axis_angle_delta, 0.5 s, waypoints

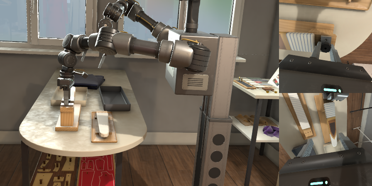R 538 -139 309, 33 9 -94, 94 11 34, 86. L 637 36 144, 1 0 -100, 7 100 0, 29. Base. Camera 383 1603 614, -6 -97 -25, -100 5 6

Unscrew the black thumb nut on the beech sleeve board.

right position: -0.1 0.0 0.1; rotation: -0.09 -1.00 0.00 0.1
left position: -0.1 0.0 0.0; rotation: 0.03 0.01 -1.00 3.8; gripper: 4.4
base: 0.0 0.0 0.0
